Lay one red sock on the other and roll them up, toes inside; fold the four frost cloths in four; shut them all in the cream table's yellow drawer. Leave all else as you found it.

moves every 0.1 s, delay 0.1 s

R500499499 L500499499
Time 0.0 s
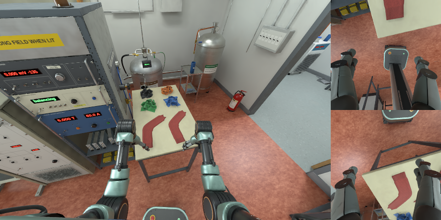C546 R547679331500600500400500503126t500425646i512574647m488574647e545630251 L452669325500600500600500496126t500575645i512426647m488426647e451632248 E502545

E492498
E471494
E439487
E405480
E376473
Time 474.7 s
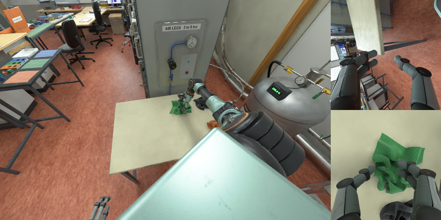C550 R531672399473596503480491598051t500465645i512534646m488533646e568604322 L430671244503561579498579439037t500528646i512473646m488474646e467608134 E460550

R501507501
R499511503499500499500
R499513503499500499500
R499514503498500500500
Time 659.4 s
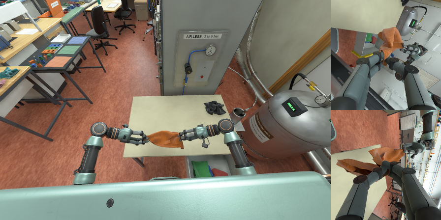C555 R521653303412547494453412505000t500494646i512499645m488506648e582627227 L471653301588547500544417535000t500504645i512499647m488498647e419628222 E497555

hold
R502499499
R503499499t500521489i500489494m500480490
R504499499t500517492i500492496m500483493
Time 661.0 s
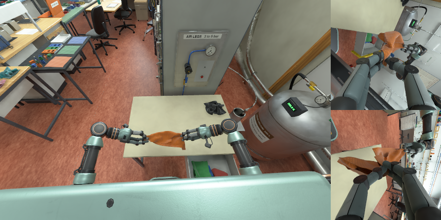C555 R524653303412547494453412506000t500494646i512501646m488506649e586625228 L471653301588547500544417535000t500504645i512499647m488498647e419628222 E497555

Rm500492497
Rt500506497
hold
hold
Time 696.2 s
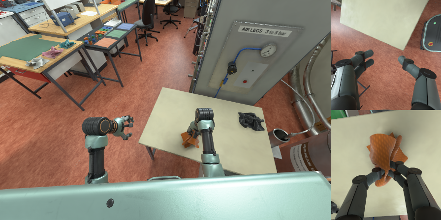C555 R545674319500600500406500534000t500493646i512510646m488507647e548630240 L448647316524588541504541409055t500537645i512465647m488465646e437631221 E497555

R503480497
R503485498
R502493498
hold
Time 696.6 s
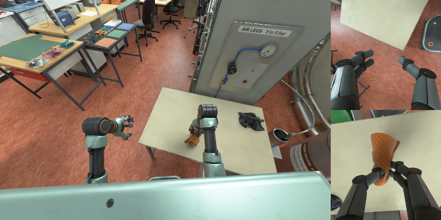C555 R547667318500600501406500534000t500493646i512510646m488507647e548630241 L448647316524588541504541409055t500537645i512465647m488465646e437631221 E497555

hold
R500499499
hold
hold
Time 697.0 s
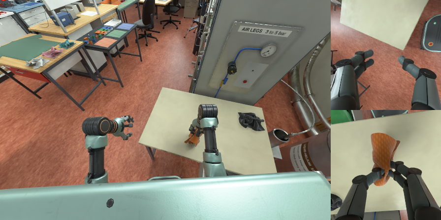C555 R547667318500600500406500535000t500493646i512510646m488507647e549630241 L448647316524588541504541409055t500537645i512465647m488465646e437631221 E497555

hold
hold
hold
hold
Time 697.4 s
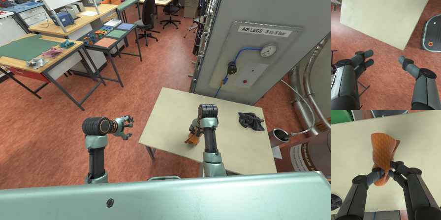C555 R547667318500600500406500535000t500493646i512510646m488507647e549630241 L448647316524588541504541409055t500537645i512465647m488465646e437631221 E497555

hold
hold
hold
hold
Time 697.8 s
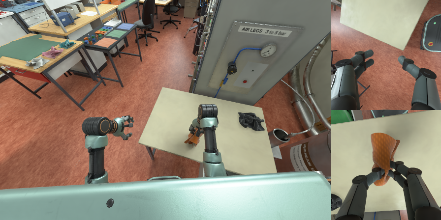C555 R547667318500600500406500535000t500493646i512510646m488507647e549630241 L448647316524588541504541409055t500537645i512465647m488465646e437631221 E497555

hold
hold
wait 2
B500500499
B500500491
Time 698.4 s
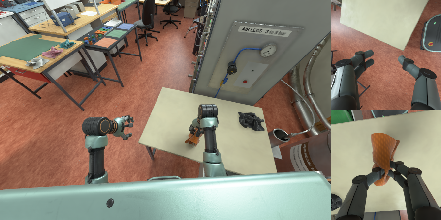C555 R547667318500600500406500535000t500493646i512510646m488507647e549630241 L448647316524588541504541409055t500537645i512465647m488465646e437631221 E497555

B500500475
B500500456
B500500442
B500500433
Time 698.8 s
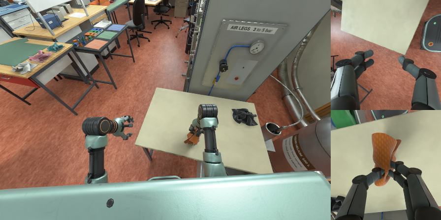C555 R547667318500600500406500535000t500493646i512510646m488507647e548630242 L448647316524588541504541409055t500537645i512465647m488465646e437631220 E497555

B500500431
B500500433
B500500444
B500500456
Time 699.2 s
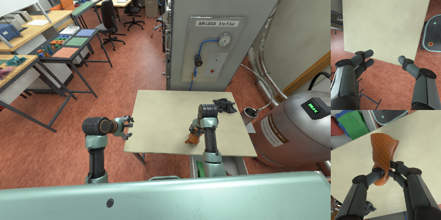C555 R547667318500600500406500535000t500493646i512510646m488507647e548630242 L448647316523588541504541409055t500537645i512465647m488465646e436631220 E497555

B500500474
hold
hold
hold
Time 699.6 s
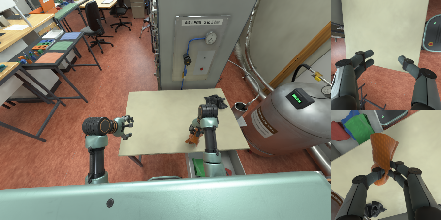C555 R547667318500600500406500535000t500493646i512510646m488507647e548630241 L448647316523588541504541409055t500537645i512465647m488465646e437631221 E497555

hold
hold
hold
hold
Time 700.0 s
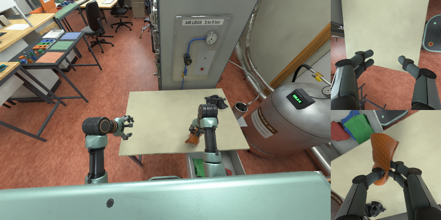C555 R547667318500600500406500535000t500493646i512510646m488507647e549630241 L448647316524588541504541409055t500537645i512465647m488465646e437631221 E497555

hold
hold
hold
hold
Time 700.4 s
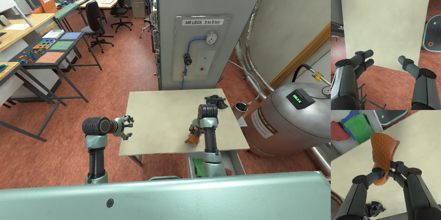C555 R547667318500600500406500535000t500493646i512510646m488507647e549630241 L448647316524588541504541409055t500537645i512465647m488465646e437631221 E497555

hold
hold
hold
hold
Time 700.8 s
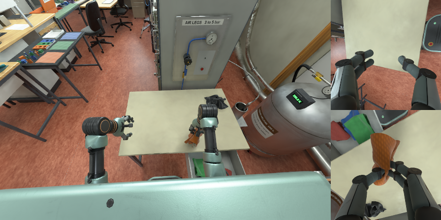C555 R547667318500600500406500535000t500493646i512510646m488507647e549630241 L448647316524588541504541409055t500537645i512465647m488465646e437631221 E497555

hold
hold
hold
hold
R504499494501496500500
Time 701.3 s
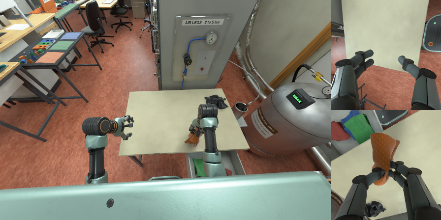C555 R547667318500600500406500535000t500493646i512510646m488507647e549630241 L448647316524588541504541409055t500537645i512465647m488465646e437631221 E497555

R508500488503491499500
R513500482504486499500
R515500478505483499500
R516501477505482499500
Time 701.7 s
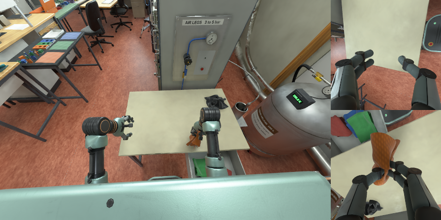C555 R550667314501600503403500524000t500493646i512510646m488507647e551631235 L448647316524588541504541409055t500537645i512465647m488465646e437631221 E497555

R515502478505482499500
R514502479505481499500
R513502479505481498500
R512502478505481498500
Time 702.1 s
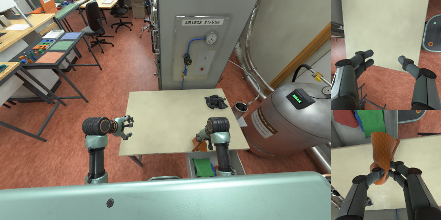C555 R556668306500599511400500498000t500493646i512510646m488507647e561630223 L448647316524588541504541409055t500537645i512465647m488465646e437631221 E497555

R510502478505482498500
R510503477504481497500
R510504477503481496500
R510504477503482496500
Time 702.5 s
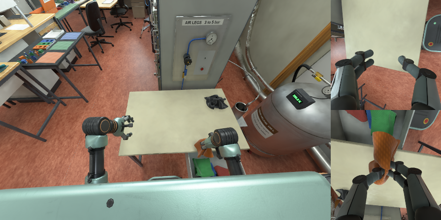C555 R560670297500599517404505472000t500494646i512510646m488507647e571626210 L448647317524588541504541409055t500537645i512465647m488465646e437631221 E497555

R510504477503482496500
R509505477503482496500
R508506477503481496500
R507506480503481496500
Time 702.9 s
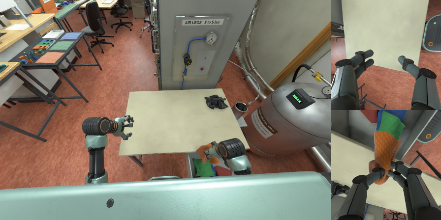C555 R564672288501598521415512448000t500494646i512510646m488507647e582619199 L448647317524588541504541409055t500537645i512465647m488465646e437631221 E497555

R507507481503481496500
R507508484503482496500
R506508487503482496500
R505510490503482495500
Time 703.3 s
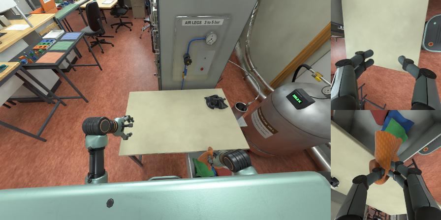C555 R567675281500597525432519429000t500494646i512510646m488507647e590610191 L448647317524588541504541409055t500537645i512465647m488465646e437631222 E497555

R503511493504483495500
R502513495506483494500
R502516495508483494500
R503520496509484493500
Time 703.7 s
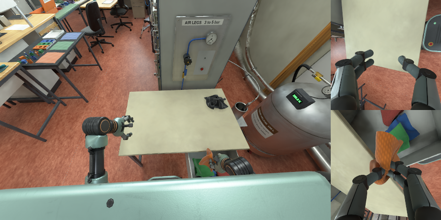C555 R569679278500595531454527416000t500494646i512509646m488507647e591605186 L448647317524588541504541409055t500537645i512465647m488465646e437631221 E497555

R503522496508485493500
R502525497508484493500
R502527497508484493500
R502529497508484493500
